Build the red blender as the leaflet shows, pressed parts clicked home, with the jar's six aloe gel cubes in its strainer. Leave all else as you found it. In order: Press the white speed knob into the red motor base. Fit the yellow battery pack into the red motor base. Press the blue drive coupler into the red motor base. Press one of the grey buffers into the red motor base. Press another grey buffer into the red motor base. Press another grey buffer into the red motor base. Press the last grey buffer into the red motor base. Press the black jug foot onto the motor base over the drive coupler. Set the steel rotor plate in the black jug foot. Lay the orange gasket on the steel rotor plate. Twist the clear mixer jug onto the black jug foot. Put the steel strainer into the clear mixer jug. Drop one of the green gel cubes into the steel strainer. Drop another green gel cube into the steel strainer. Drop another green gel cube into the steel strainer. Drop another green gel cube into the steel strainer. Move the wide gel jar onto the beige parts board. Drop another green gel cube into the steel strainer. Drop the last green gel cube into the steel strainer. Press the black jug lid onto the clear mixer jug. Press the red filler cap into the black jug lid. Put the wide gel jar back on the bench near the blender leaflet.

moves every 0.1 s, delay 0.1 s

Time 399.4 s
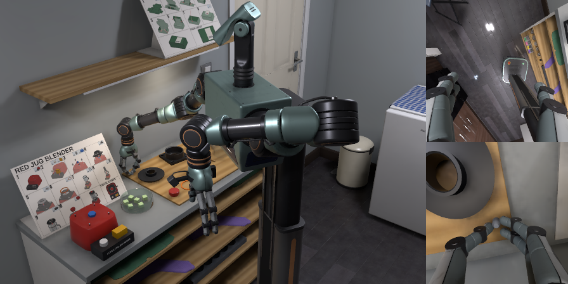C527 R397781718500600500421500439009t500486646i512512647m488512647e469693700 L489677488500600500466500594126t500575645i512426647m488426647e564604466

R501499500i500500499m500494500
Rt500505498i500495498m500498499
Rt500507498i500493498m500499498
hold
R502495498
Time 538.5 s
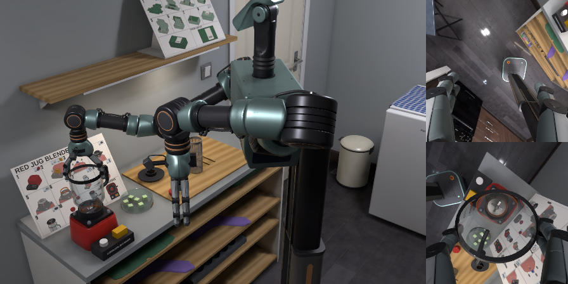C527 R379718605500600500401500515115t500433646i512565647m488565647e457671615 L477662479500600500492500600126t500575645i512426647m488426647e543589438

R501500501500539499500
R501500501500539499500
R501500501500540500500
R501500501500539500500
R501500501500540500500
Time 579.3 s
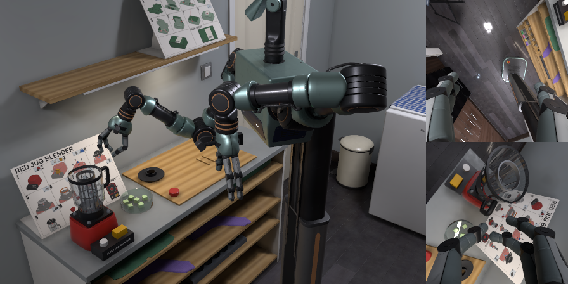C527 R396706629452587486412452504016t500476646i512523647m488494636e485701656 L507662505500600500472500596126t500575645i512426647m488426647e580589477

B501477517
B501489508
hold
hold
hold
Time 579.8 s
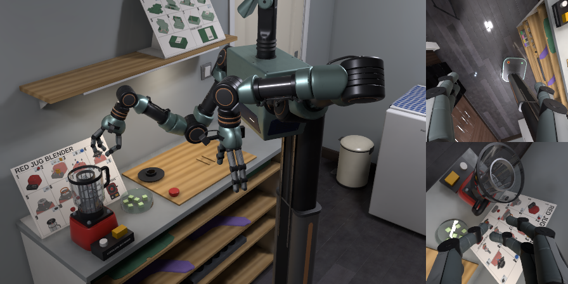C527 R391706630453587484412452499016t500476646i512523647m488494636e479701663 L508662512500600500466500594126t500575645i512426647m488426647e584589488

hold
hold
hold
R509496511502496501500
R520494518505491501500
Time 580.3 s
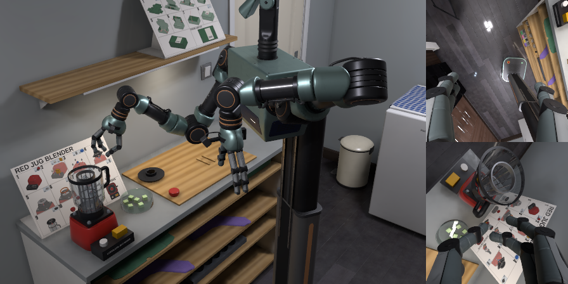C527 R391706629453587484412452499016t500476646i512523647m488494636e479701663 L509662511500600500467500594126t500575645i512426647m488426647e584589488

R531501526507486499500
R536513531509484497500
R531531528509486493500
R520545520507490491500
R513555513506493489500
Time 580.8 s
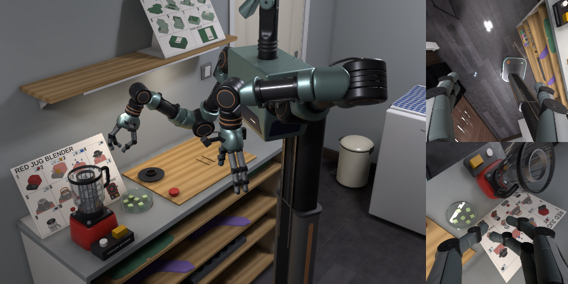C527 R405711642459590486414457473016t500476646i512523647m488494636e487702682 L509662511500600500467500594126t500575645i512426647m488426647e584589488

R510556509506494489500
R510557508506495489500
R511557509505495489500
R511556510505495489500
R512556510505494489500
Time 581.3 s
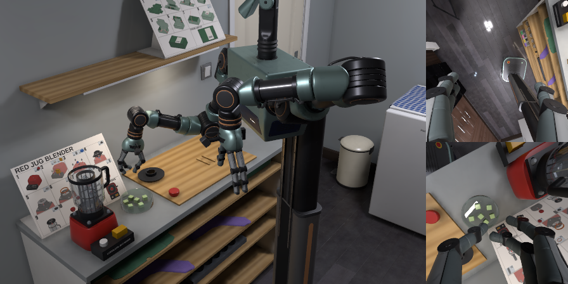C527 R412744648482598493411481458016t500476646i512523647m488494636e495706680 L509662511500600500467500594126t500575645i512426647m488426647e584589489

R510553509504495490500
R509549508503495490500
R506536506503496493500
R505524504502498495500
R503512502501499498500
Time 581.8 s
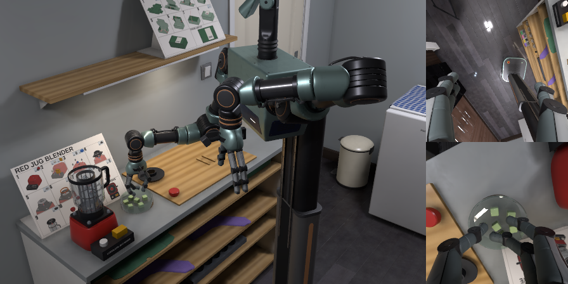C527 R416769652499600499414499450016t500476646i512523647m488494636e493706675 L509662511500600500467500594126t500575645i512426647m488426647e584589489

R502502502
hold
hold
hold
hold
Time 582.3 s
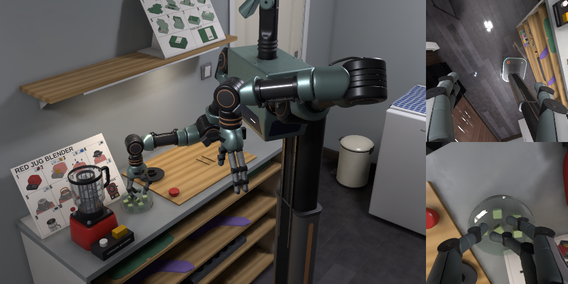C527 R417771653500600500414500449016t500476646i512523647m488494636e493706675 L509662511500600500467500594126t500575645i512426647m488426647e584589489

R499499500
R499499499
hold
hold
R500499501
hold
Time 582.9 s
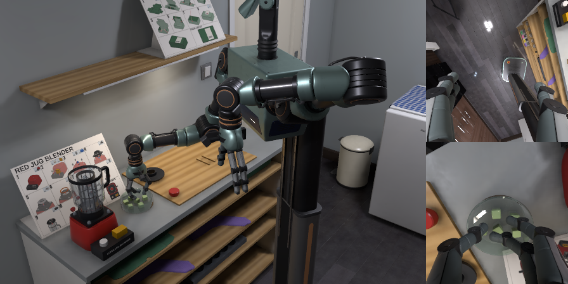C527 R417771652500600500414500449016t500476646i512523647m488494636e493706675 L509662511500600500467500594126t500575645i512426647m488426647e584589489

hold
hold
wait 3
R502508501500497500500
R503517500500494500500
R503521500500495500500
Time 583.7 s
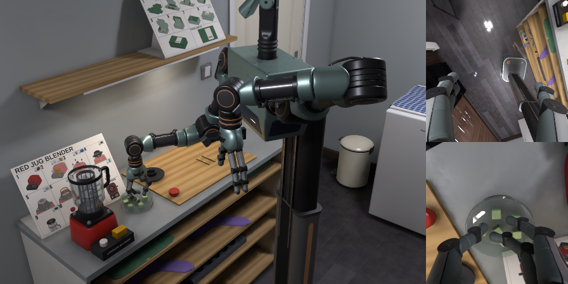C527 R417773652500600500415500447016t500476646i512523647m488494636e493706675 L509662511500600500467500594126t500575645i512426647m488426647e584589489

R501520500
R501517500
R501513500
R501507501
hold
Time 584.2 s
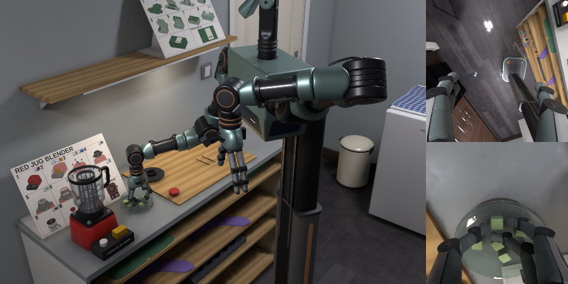C527 R417783652500600500417500444016t500476646i512523647m488494636e492706672 L509662511500600500467500594126t500575645i512426647m488426647e584589489

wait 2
Rt500503501i500498501
Rt500504500i500495499
Rt500505500
Rt500506499i500495498
Rt500505499i500495499
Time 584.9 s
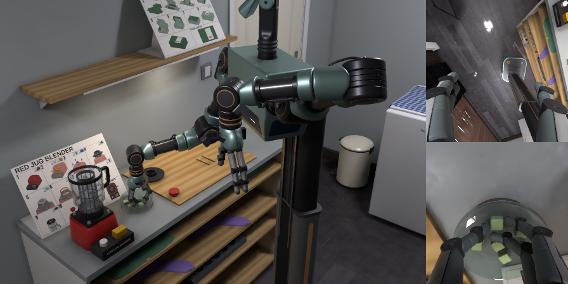C527 R417783652500600500417500444008t500481646i512518646m488494636e492706672 L509662511500600500467500594126t500575645i512426647m488426647e584589489

Rt500505499
Rt500505499i500496499
hold
Ri500496499
hold
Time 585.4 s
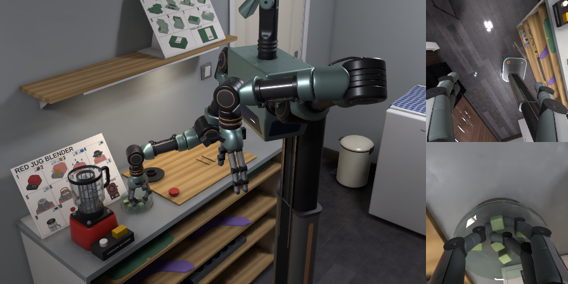C527 R417783652500600500417500444005t500484646i512517646m488494636e492706672 L509662511500600500467500594126t500575645i512426647m488426647e584589489

hold
R500487500
R499473498499500502500
R497458496499500506500
R496448494498500508500
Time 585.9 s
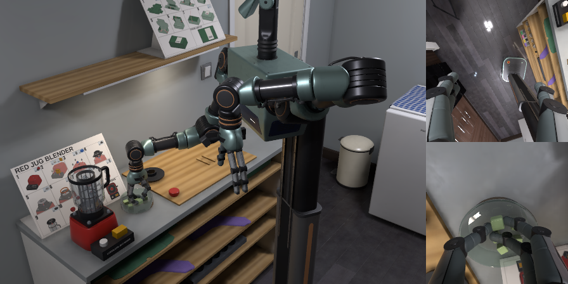C527 R416773651496600499417496444005t500484646i512518646m488494636e494707674 L509662511500600500467500594126t500575645i512426647m488426647e584589489

R494442492497500510500
R494443491497500510500
R493443491497500511500
R492442491496500511500
R493442491496499511500
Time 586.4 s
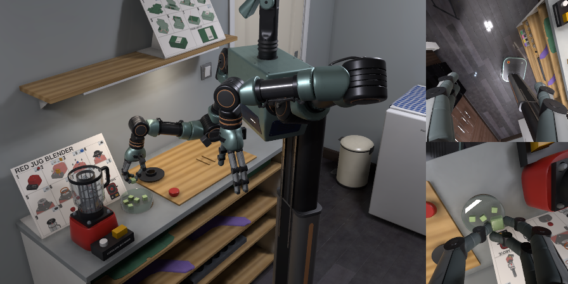C527 R412745646479597494419479445005t500484646i512518646m488494636e497707678 L509662511500600500467500594126t500575645i512426647m488426647e584589489

R493443492497499511500
R493442491497500511500
R493443490497500511500
R491444489497500511500
R488447485497500511500
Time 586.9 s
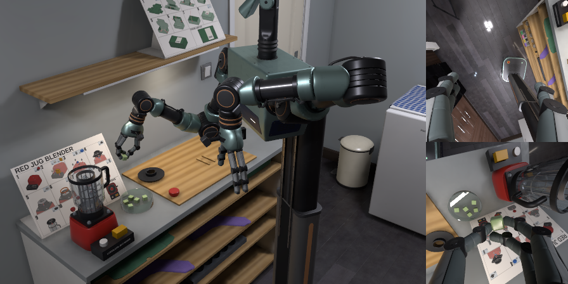C527 R407712640458590488427458446005t500484646i512518646m488494636e490704678 L509662511500600500467500594126t500575645i512426647m488426647e584589489

R482455477498500510500
R474466468499500509500
R468482460501501505500
R465496457503501499500
R468505461506500492500
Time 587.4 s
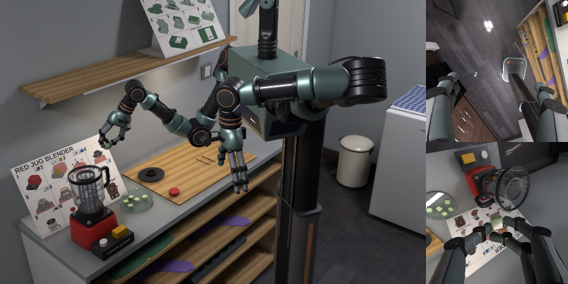C527 R393697623449585488431450447005t500484646i512518646m488494636e480699650 L509662511500600500467500594126t500575645i512426647m488426647e584589489

R471508468508500486500
R476511473508501484500
R481513479507501484500
R486515484506501486500
R487515486505501486500
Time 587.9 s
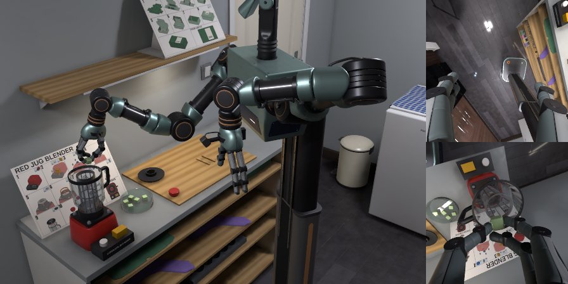C527 R381703609471596500422476443005t500484646i512518646m488494636e466685636 L509662511500600500467500594126t500575645i512426647m488426647e584589489

R491517490504501490500
R495519495502500494500
R499515499
hold
hold
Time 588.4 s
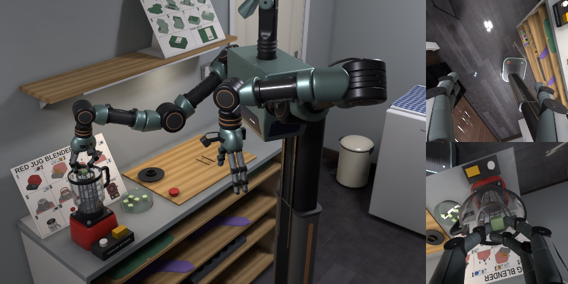C527 R378712605484599505419490442005t500484646i512518646m488494636e458673633 L509662511500600500467500594126t500575645i512426647m488426647e584589488

hold
hold
R501500501
hold
hold
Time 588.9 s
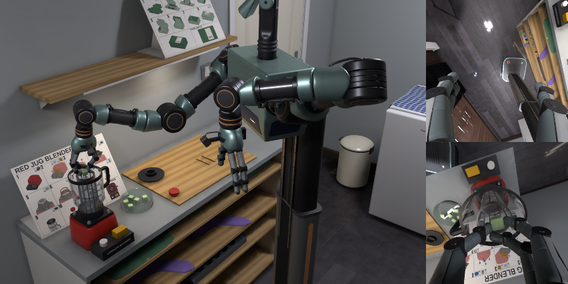C527 R378712605483598505419489442005t500484646i512518646m488494636e459674633 L509662511500600500467500594126t500575645i512426647m488426647e584589488

R502500502
hold
hold
hold
Rt500498499i500502500
hold
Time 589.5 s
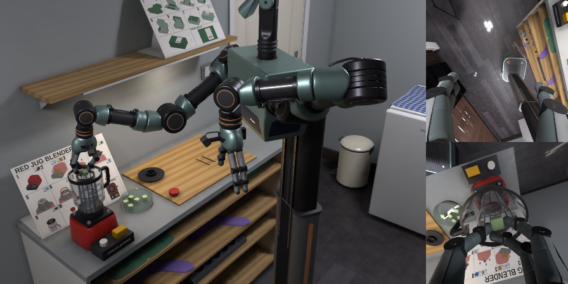C527 R378712605483598505419489442005t500484646i512518646m488494636e459674633 L509662511500600500467500594126t500575645i512426647m488426647e584589488

Rt500497499i500502499
Rt500497500i500502500
Rt500495500i500504500
Rt500495501i500503501
hold
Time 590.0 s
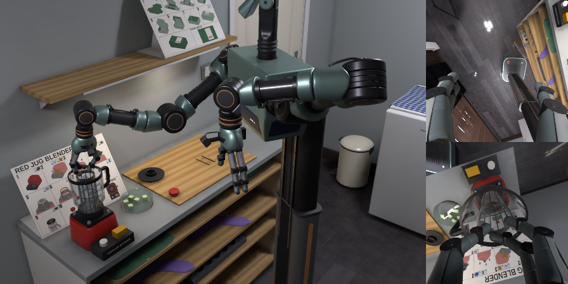C527 R378712605483598505419489442011t500480645i512521646m488494636e459674633 L509662511500600500467500594126t500575645i512426647m488426647e584589488

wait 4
R501498502
hold
hold
hold
R503487504499503502500
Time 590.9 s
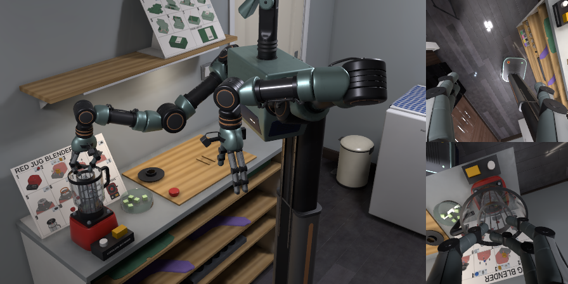C527 R378712605483598505419489442015t500477646i512523646m488494636e459674633 L509662511500600500467500594126t500575645i512426647m488426647e584589488

R505476507497508504500
R509473512493514509500
R513478518490520513500
R516483522487524514500
R516487523484525514500
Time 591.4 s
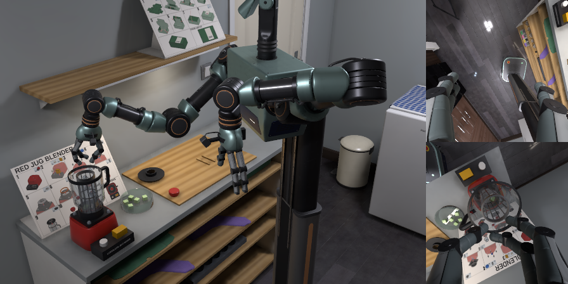C527 R381702609472596500412474460015t500477646i512523646m488494636e464682636 L509662511500600500467500594126t500575645i512426647m488426647e584589488

R516491523483526513500
R516492524482526511500
R516493524481527508500
R516495524480527505500
R517496525480527501500
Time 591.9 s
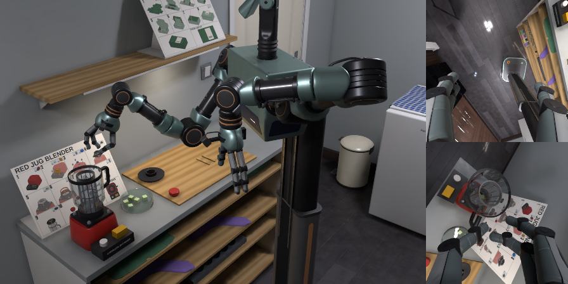C527 R390697622448585489416451522015t500477646i512523646m488494636e478699651 L509662511500600500467500594126t500575645i512426647m488426647e584589488

R517497525480527498500
R516499525481527496500
R516501525482527495500
R516504525482527493500
R516510525483527491500
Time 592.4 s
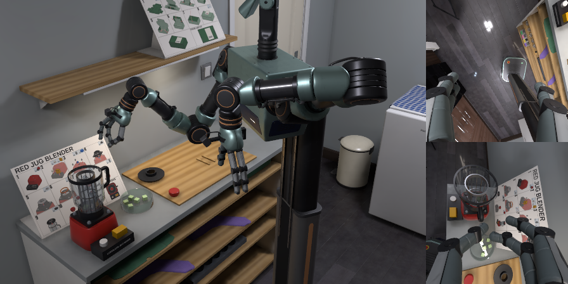C527 R398696635446583486438472574015t500477646i512523646m488494636e481702671 L509662511500600500467500594126t500575645i512426647m488426647e584589488

R516521525484528489500
R515532524486528488500
R513542520490524487500
R511549515493520486500
R509554513496517486500
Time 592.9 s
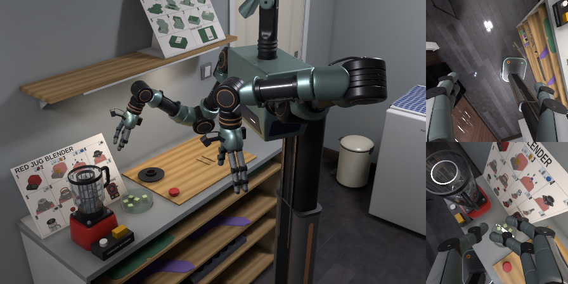C527 R405713647459591489477502597015t500477646i512523646m488494636e488702687 L509662512500600500467500594126t500575645i512426647m488426647e584589489

R508556512498516486500
R508555512498516487500
R509555512499516487500
R508555513500516488500
R508555512501516488500
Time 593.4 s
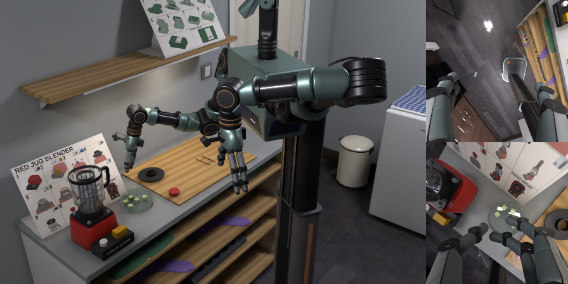C527 R409740652479598494506508600015t500477646i512523646m488494636e493704686 L509662511500600500467500594126t500575645i512426647m488426647e584589489

R508552512501516488500
R507548510501514490500
R505538509502511492500
R505526506502508495500
R503512503501505498500
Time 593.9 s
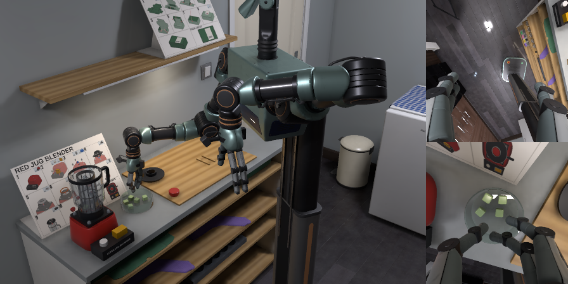C527 R413768658499600500535501594015t500477646i512523646m488494636e490704679 L509662511500600500467500594126t500575645i512426647m488426647e584589489

R502504502
R501499501500500500500
R501499501
hold
hold
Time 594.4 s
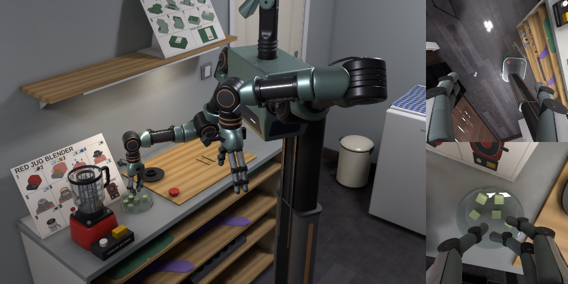C527 R414770659500600500537500593015t500476646i512523646m488494636e490704679 L509662511500600500467500594126t500575645i512426647m488426647e584589489

hold
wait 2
R501508500
R501518499
R501521499
R500520499
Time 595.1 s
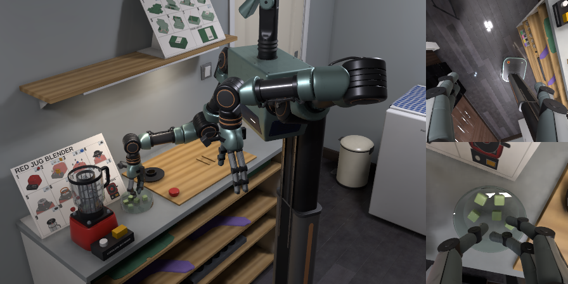C527 R414774659501600500537500593015t500476646i512523646m488494636e490705678 L509662511500600500467500594126t500575645i512426647m488426647e584589489

R500518500
R501513501500499501500
R501507501
hold
hold
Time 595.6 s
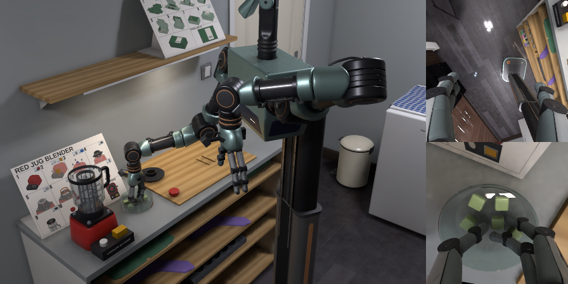C527 R414783659500600500536500593015t500476646i512523646m488494636e489705675 L509662511500600500467500594126t500575645i512426647m488426647e584589489

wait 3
R501499500
hold
R501500500
hold
R500499500
hold
